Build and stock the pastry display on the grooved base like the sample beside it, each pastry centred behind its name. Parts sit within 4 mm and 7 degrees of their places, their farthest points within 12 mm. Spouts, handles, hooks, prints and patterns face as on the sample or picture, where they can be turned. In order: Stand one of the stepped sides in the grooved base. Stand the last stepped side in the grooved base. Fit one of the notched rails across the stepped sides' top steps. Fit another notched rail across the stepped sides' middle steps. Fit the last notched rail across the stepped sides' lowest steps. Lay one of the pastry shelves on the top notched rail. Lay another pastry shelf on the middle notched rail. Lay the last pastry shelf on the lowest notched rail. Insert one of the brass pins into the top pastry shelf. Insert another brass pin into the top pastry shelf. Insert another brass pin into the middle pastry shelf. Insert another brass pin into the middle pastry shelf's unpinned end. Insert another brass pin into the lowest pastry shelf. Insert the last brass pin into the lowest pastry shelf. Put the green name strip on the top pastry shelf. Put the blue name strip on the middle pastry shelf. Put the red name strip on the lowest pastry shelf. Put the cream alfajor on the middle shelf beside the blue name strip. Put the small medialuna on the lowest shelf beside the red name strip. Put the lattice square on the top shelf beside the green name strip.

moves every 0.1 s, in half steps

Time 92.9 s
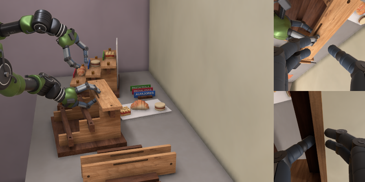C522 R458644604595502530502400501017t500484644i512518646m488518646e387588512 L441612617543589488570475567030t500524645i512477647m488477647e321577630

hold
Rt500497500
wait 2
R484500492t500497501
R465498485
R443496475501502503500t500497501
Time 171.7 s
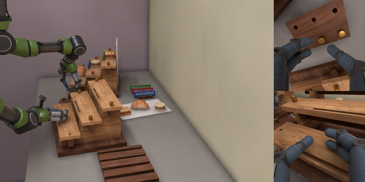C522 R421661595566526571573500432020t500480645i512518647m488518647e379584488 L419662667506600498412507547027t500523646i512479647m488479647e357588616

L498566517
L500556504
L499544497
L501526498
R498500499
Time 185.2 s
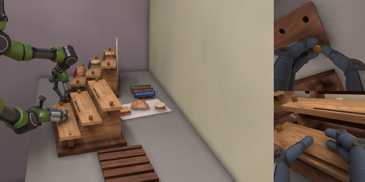C522 R420662596566526571573500432021t500480645i512518647m488518647e379584488 L407672668504600498413505549003t500510644i512489647m488492646e354587613

L498456499
L499448497
L503444495t500484492i500515493m500512495
L508444484502504501500t500482491i500517492m500513494
L521444461504512502500t500480490i500519491m500515493
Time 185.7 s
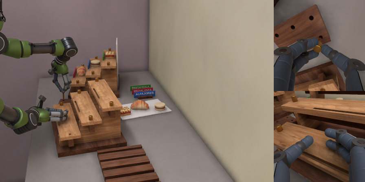C522 R420662595566526571573500432021t500480645i512518647m488518647e379584488 L408661667504600499413504550002t500510644i512490647m488492646e351587611

L532442435504520500500
L533434414504526497500
L527424404504530493500m500514493
L517414401502534487500
L512410401498536486500
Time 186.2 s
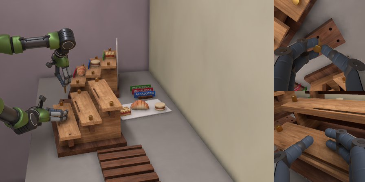C522 R420662595566525571573500432021t500480645i512518647m488518647e379584488 L414646648508600501426505567002t500510644i512490647m488493646e341585613

L513414406494540484500
L518426409492542485500
L526444410491544487500
L538460409491546487500
L549476404492546489500
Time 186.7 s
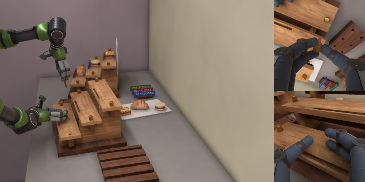C522 R420661595566525571573500432021t500480645i512518647m488518647e379584488 L419632629517598492451515586002t500510644i512490647m488493646e332582621

L554484398495546488500
L554490389496546489500
L552492381498544490500
L544492374498542490500
L535494370498540490500
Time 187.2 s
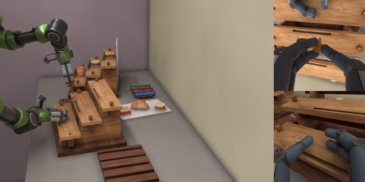C522 R420661595566526571573500432021t500480645i512518647m488518647e379584488 L430630604520597485482519597002t500510644i512490647m488493646e343585629

L525500367497540492500
L516508367499538497500
L510522369501538503500
L507538372505536509500
L508556379508532515500
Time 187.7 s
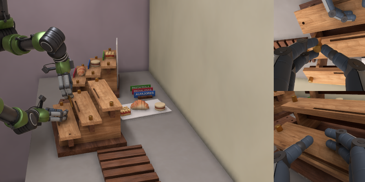C522 R420661595566526571573500432021t500480645i512518647m488518647e379584488 L433635576515597481510517598002t500510644i512490647m488493646e357587627

L510570389512528521500
L513574404514524522500
L512570421512520521500
L509560449508512515500
L504546473
